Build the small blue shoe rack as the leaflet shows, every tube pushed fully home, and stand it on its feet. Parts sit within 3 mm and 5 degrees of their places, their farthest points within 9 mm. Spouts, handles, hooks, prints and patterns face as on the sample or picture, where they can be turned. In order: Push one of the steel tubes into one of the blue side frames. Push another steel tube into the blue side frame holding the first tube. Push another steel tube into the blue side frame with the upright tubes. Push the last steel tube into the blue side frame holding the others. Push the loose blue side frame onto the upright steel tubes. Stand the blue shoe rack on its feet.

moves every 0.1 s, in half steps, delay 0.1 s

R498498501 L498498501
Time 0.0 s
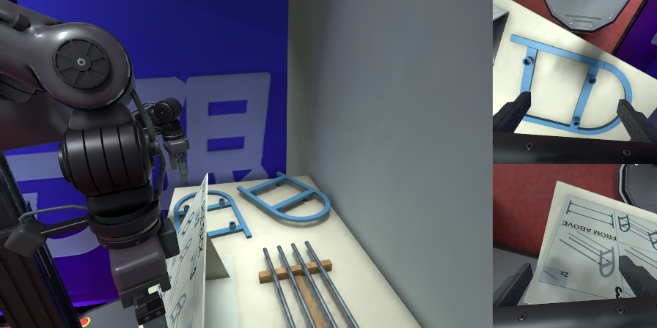C524 R469575311500600500452500588110e403469308 L441596455500600500452500587110e358575470

R509492492496500499500
R527482479490502497500
R551468475488500492500
R571458485489494488500
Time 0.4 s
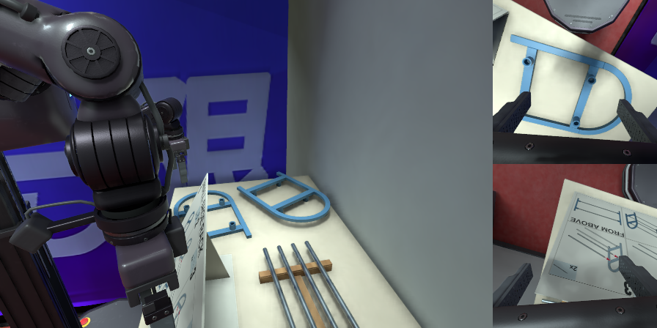C524 R473573308501600495452505588110e405469309 L441596455500600500452500587110e358575470

R579452507492488485500
R580454532495482482500
R580468546497478480500
R580488553497476482500
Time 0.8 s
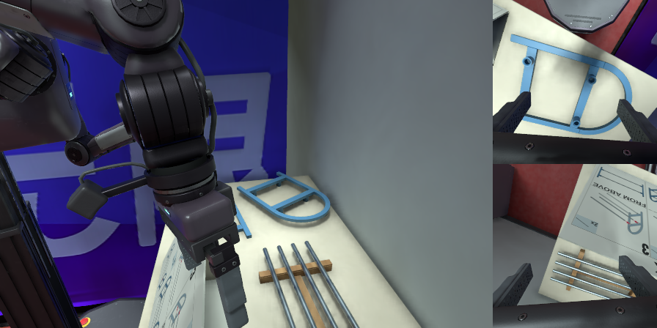C524 R491563311514599491444515582110e411470309 L441596455500600500452500587110e358575470

R579514550493474488500
R574540545492474491500 L498500499
R560546536492478493500
R542536527493484496500
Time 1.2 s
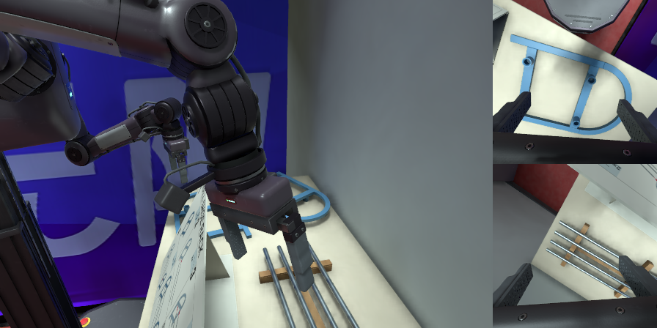C524 R509569321524597491431524569110e422477309 L441596455500600500452500587110e358575470

R522520517497490497500
R504506507499496498500
R498496501
hold
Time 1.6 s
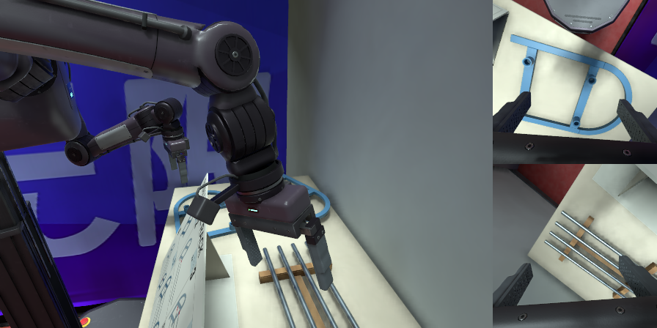C524 R513573324526596489428527564110e428483309 L441596455500600500452500587110e358575470

hold
hold
hold
R496496501
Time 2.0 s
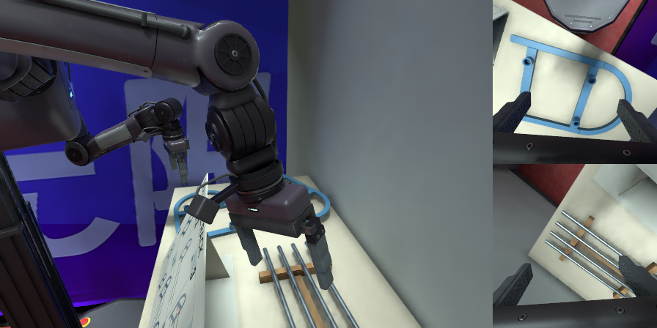C524 R514573324526596489428527564110e428483309 L441596455500600500452500587110e358575470

hold
R496496501
hold
hold
B501499500
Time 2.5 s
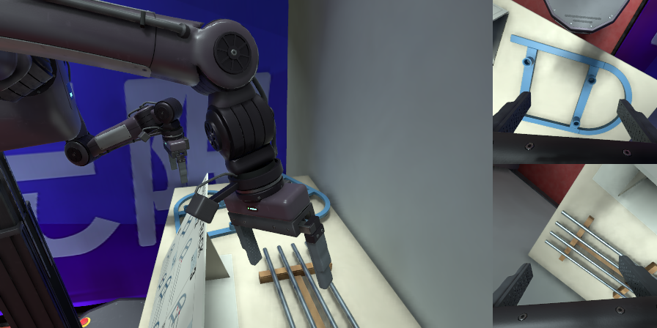C524 R513573324526596489428527564110e428483309 L441596455500600500452500587110e358575470

R496498501 B508493504
B520484509
B531474513
B537469516
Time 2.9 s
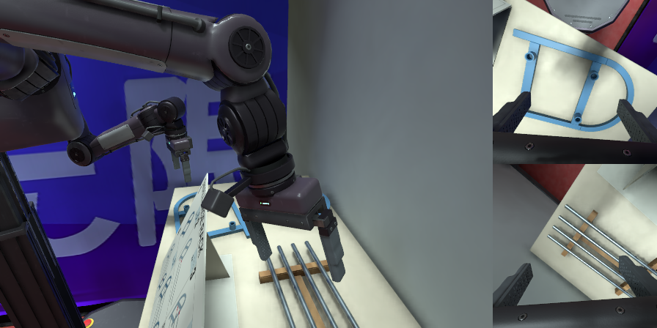C524 R520571326527596490427527563110e434483309 L446595455501600500450500587110e363574469

B538468517
B534472515
B524480510
B510491505
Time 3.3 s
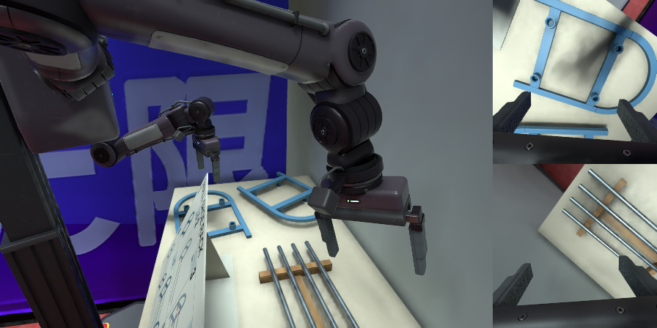C524 R548574330526596491424526559110e460483310 L467596455499600500446499584110e381574466

hold
hold
hold
hold
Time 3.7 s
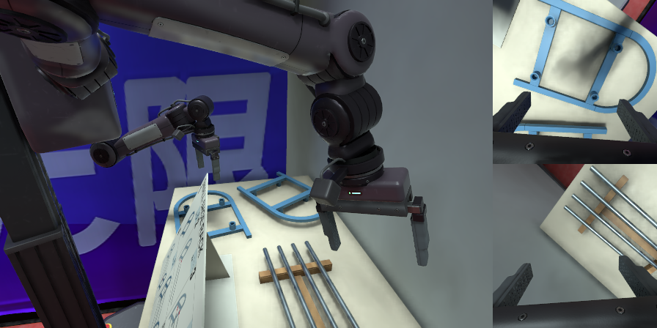C524 R547571330527596491424527559110e463482309 L465595456500600500446500584110e382575465

hold
hold
hold
hold
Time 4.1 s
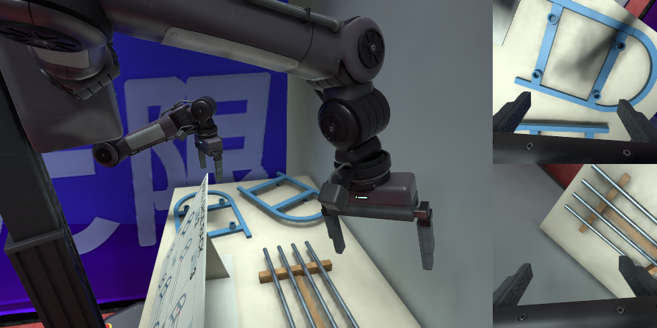C524 R549573330526596491423526559110e464483310 L468596456500600500446500584110e383575465

hold
R495514519497494503460 L503524503501498492500
R494534538491486507460 L511554504501496481500
R489550558487480512460 L511574504502494473500
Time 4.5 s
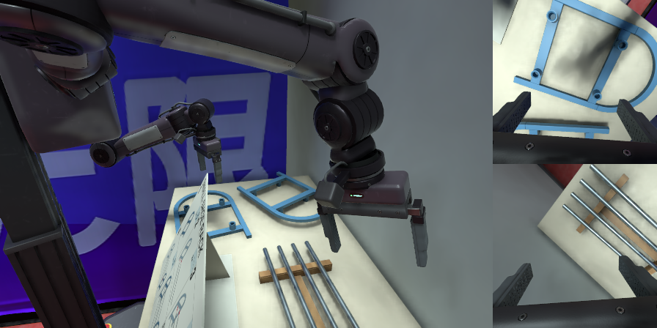C524 R548575333525596490421526555110e465484310 L468600456504600501445502583110e382575466

R484558567484476513500 L505582504502494467500
R476566566484474513460 L485570499498496465500
R470570559486474516460 L465550491494498464500
R462574552485474518461 L444530484492500463500
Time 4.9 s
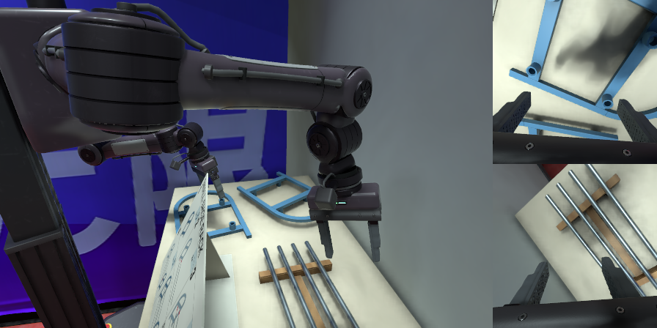C524 R545589347517597484410522537059e475502314 L467616456528596501444516581110e366576473

R457576548487474519500e532560540 L431516479490502464500
R453572547487474517500e532534540 L423506478487504465500
R449564547486472514500e530526539 L417500476486504467500
R437556549486470514500e527518536 L416496473486504467500
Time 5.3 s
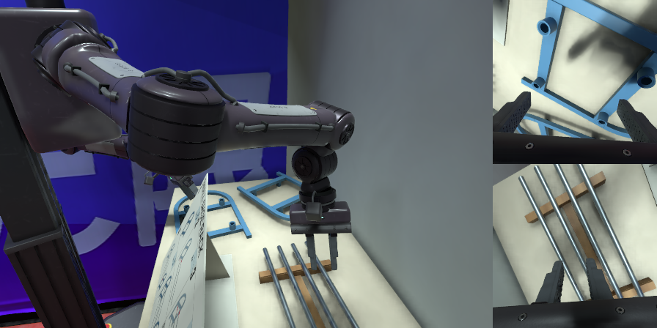C524 R535606358508597476402512516028e482516322 L452619452552585492452536580110e341569485

R434542550486470510500e527510536 L419496472485502465500
R431534553485470505500e530506539 L422496473485498465500
R429534553488472504500e533502544 L428498476485496467500
R445538539490478503500e528504545 L436500478484494468500
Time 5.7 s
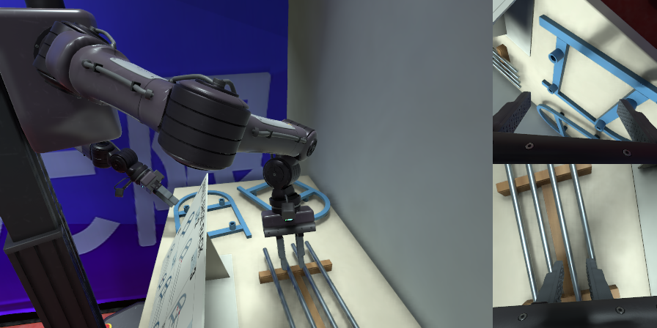C524 R521615369509594468401506492028e488519330 L434618446571568484464556575110e321554494

R463544525492484504500e523508541 L444500479485492471500
R481546512e516508532 L457500484487492476500
R495540502e508510520 L468500488490492481500
R498524499e503506510 L484500492
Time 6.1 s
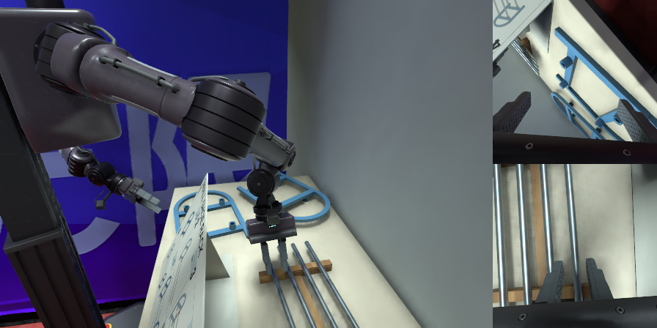C524 R515625374510593464402504482028e493520339 L423619442584551482472570566110e314545495

hold
hold
hold
E500492
E501471
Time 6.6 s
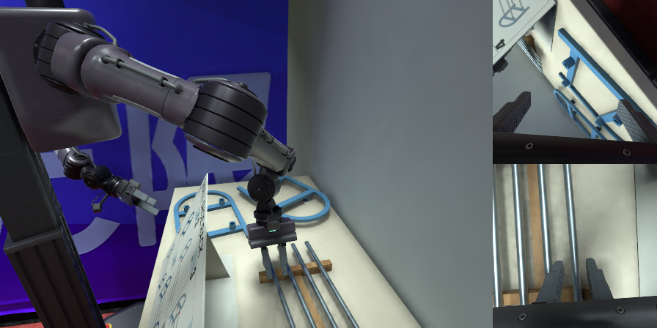C524 R515627374510593464402504482028e493521340 L422619441586549482473571565110e313545494

E501449
E501439
E501451
hold
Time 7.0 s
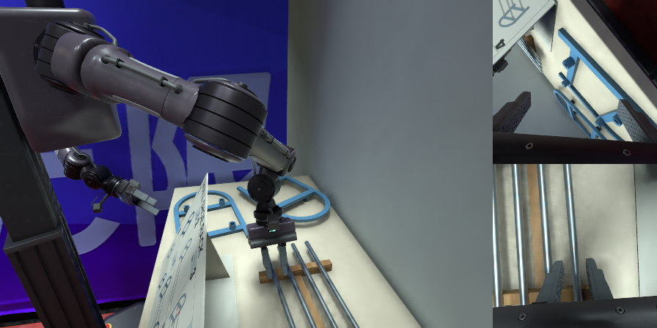C524 R515627374510593464402504482028e493521340 L422619441586549482473571565110e313545494

hold
hold
hold
hold
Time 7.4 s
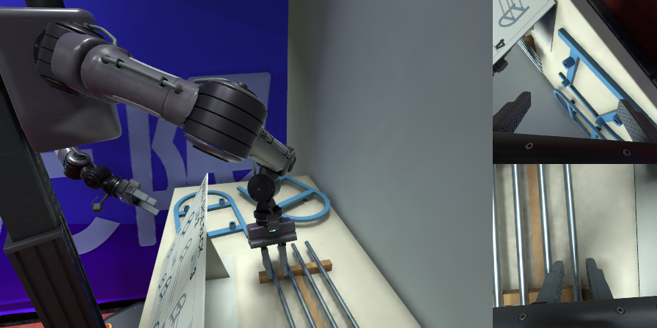C524 R515627374510593464402504482028e493521340 L422619441586549482473571565110e313545494

hold
R499516502
R500532504498498499500
R499538504
R499538502
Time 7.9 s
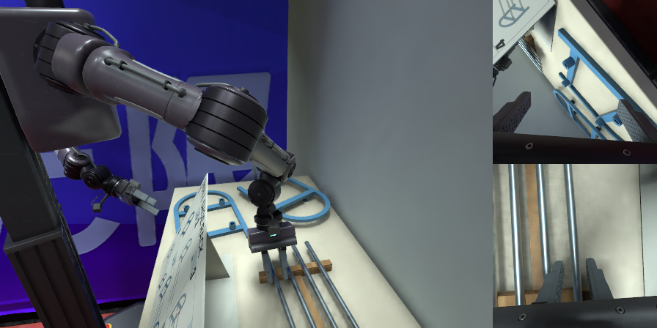C524 R515632375511593464402504481028e494523342 L422619441586549482473571565110e313545494

R500534500
R498526499
R498514499
hold
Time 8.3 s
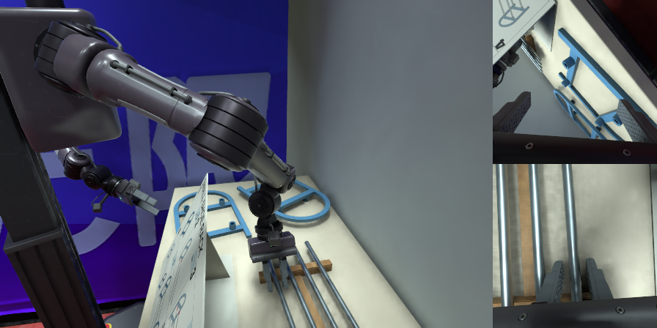C524 R515639375510592463402504481028e494527345 L422619441586549482473571565110e313545494

hold
R497498501501500498472
hold
R498498499
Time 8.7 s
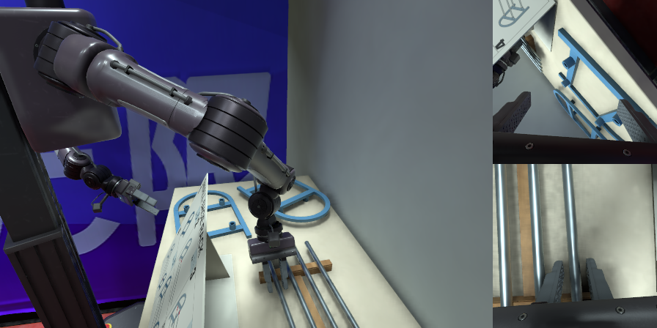C524 R515639375511593464402504481028e494527345 L422619441586549482473571565110e313545494

hold
hold
hold
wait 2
R498470499
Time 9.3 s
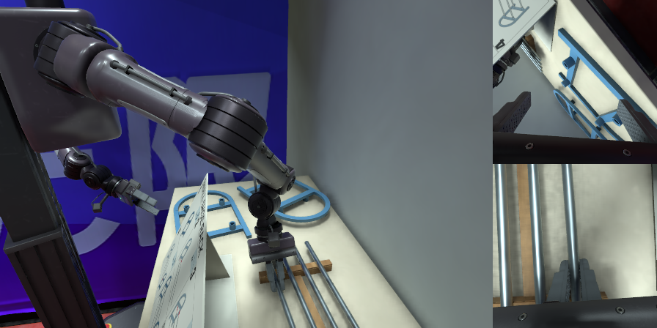C524 R515639375511593464402505481011e494527345 L422619441586549482473571565110e313545494

R497440503502498501500
R494422521509492504500
R489416541516484504500
R488418553522478504500
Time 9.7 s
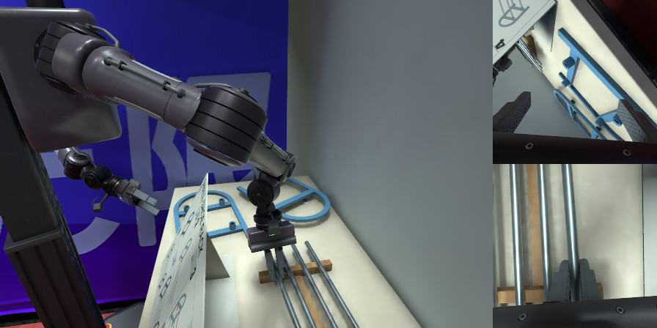C524 R515628377511594467402504479011e493522340 L422619441586549482473571565110e313545494

R486426559523474507500
R482430559525474507500
R477432560524474509500
R467434558524476511500
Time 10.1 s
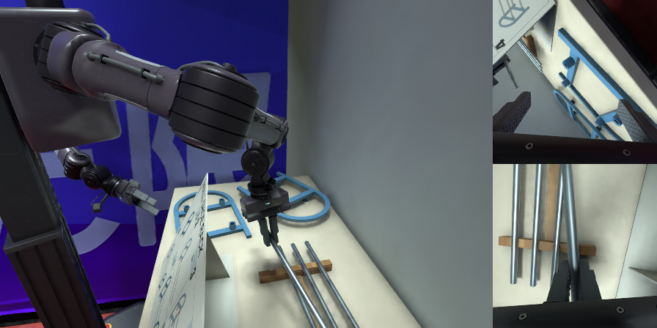C524 R512611389512598487408506462011e491515332 L422619441586549482473571565110e313545494

R459436557523476513500
R451436556524476515500
R447436555523476517500
R444436554521476519500
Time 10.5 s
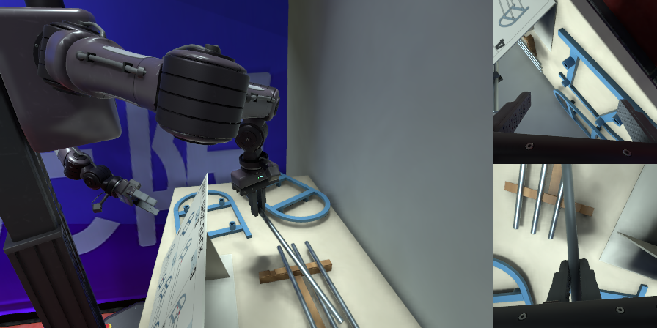C524 R504597402502600506416505446011e488510328 L422619441586549482473571565110e313545494

R440436552520476520500e504482501
R438438551519476522500
R439438550519478522500
R437442549519478522500
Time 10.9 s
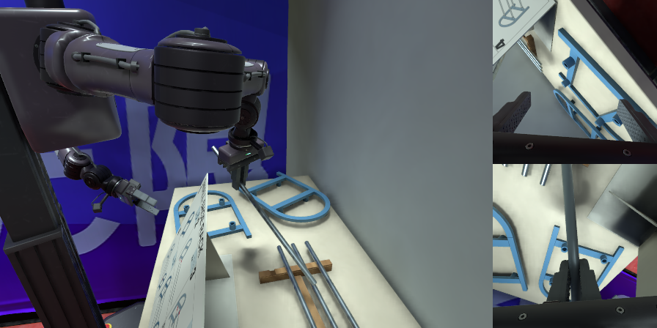C524 R491583413485597521427503432011e489507328 L422619441586549482473571565110e313545494

R436442544519476522500
R440444541517476523500
R443446538517478523500
R445450533516478525500
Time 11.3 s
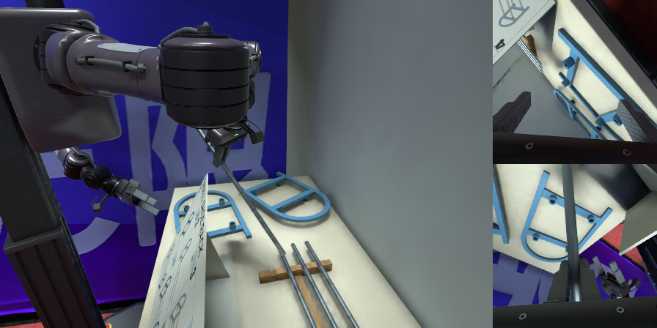C524 R478571423464589529439502420011e491507331 L422619441586549482473571565110e313545494

R445454526516478525500
R449456521514476525500
R451460516512476526500
R453466510511478528500
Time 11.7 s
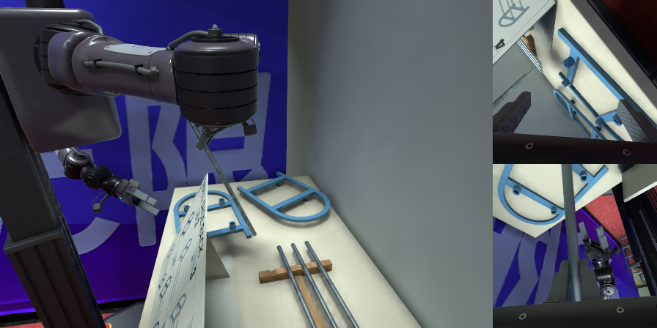C524 R466560430443576531454502411011e493507334 L422619441586549482473571565110e313545494

R458470503508478529500
R461472496508478529500
R462478492507478528500e513496522
R463482490507478528500e514492525
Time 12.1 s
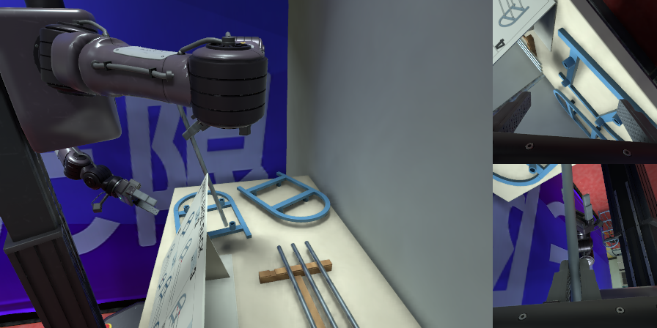C524 R457553431423559524470500405011e496510339 L422619441586549482473571565110e313545494

R467486492507478528500e515494529
R471502493504482523500e515496529
R479514494503486516500e511502528
R489526496501492509500
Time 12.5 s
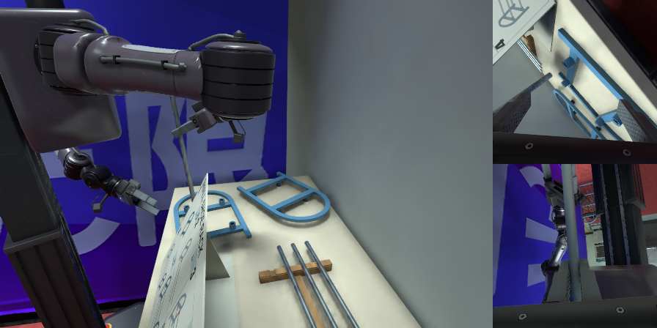C524 R450552429410541513485500401011e499508345 L422619441586549482473571565110e313545494

R494534498
R496524499
hold
hold
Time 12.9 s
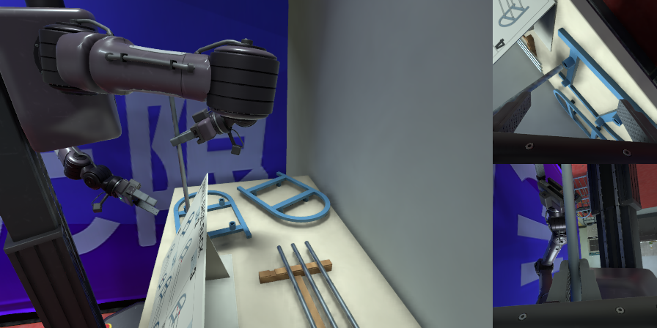C524 R449557429408537510489500401011e500510348 L422619441586549482473571565110e313545494

hold
R497506501
R497514501
R497518501502500501500
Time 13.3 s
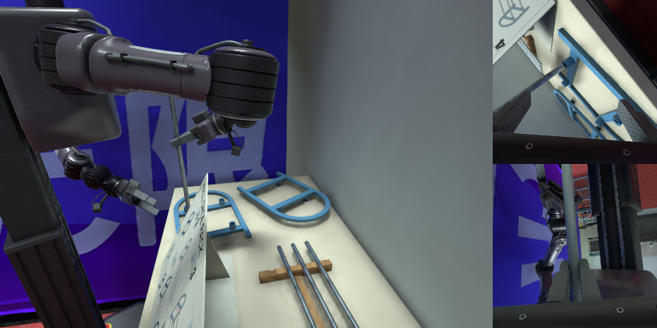C524 R449558429408538510489500401011e500510348 L422619441586549482473571565110e313545494

R498522499
R498526499501500498500
R498528499
R498528499500500496500
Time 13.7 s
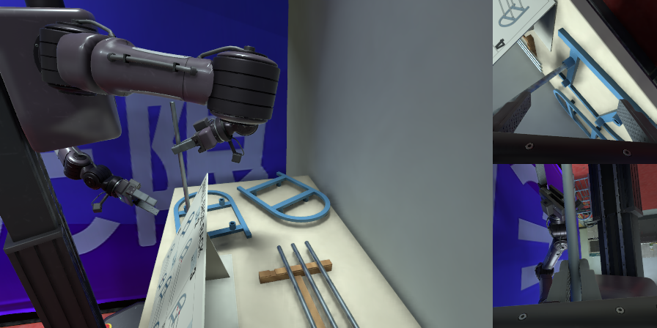C524 R449564429408538510489500401011e500512349 L422619441586549482473571565110e313545494

R498530499498500493500
R499532497
R501532498500502494500
hold
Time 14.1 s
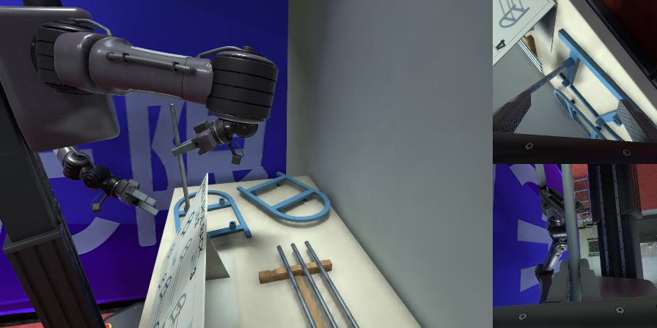C524 R448565429408537510490500401011e500512351 L422619441586549482473571565110e313545494

hold
R500514500
R500502500500502496500
R500492500501502498500 L500498500
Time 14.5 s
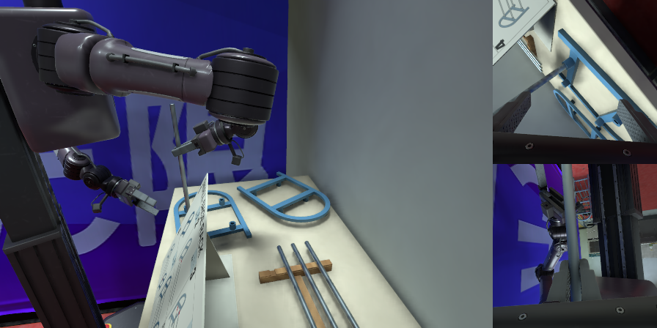C524 R448565429408538510489500401011e500513350 L422619441586549482473571565110e313545494

R500482500
R496482499500500500500
hold
hold
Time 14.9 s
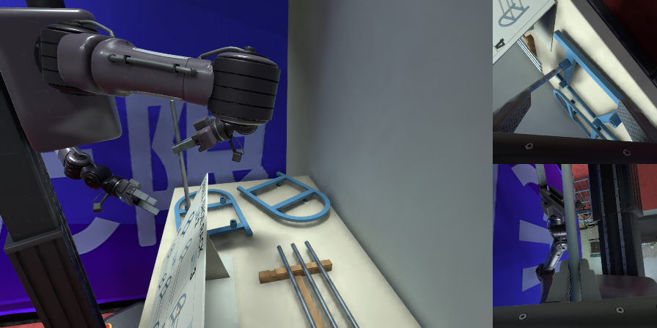C524 R449563429408538510488499401011e500512349 L422619441586549482473571565110e313545494

hold
R498506499
R498512499502500501517
R498510499
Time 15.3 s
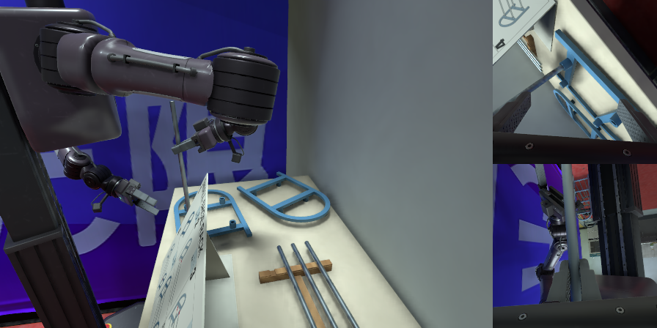C524 R449564429408538510489500401011e500512349 L422619441586549482473571565110e313544494

hold
hold
hold
hold
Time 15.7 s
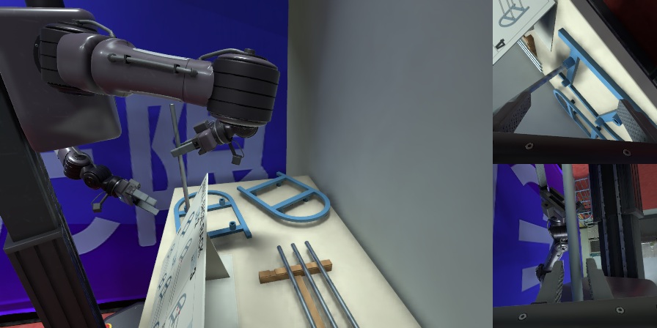C524 R449564429408537511488500401028e500513350 L422619441586549482473571565110e313544494

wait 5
R499500497
hold
hold
hold
R525494497e506480507
R553490494499502497500e509460510
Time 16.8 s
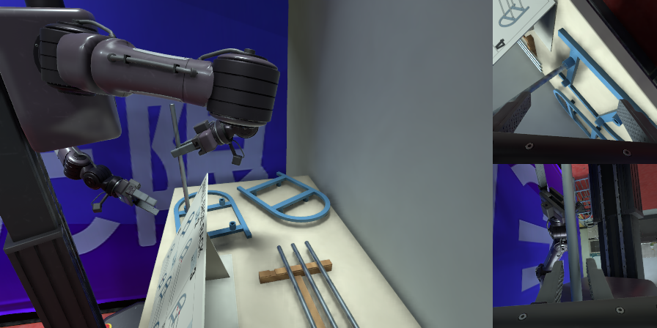C524 R449565429408537511488500401028e500513350 L422619441586549482473571565110e313545494

R565500499495510492500e507456503
R561516504490518486500e499470491
R547526505488524481500e494492476
R534530506489528479500e486502465
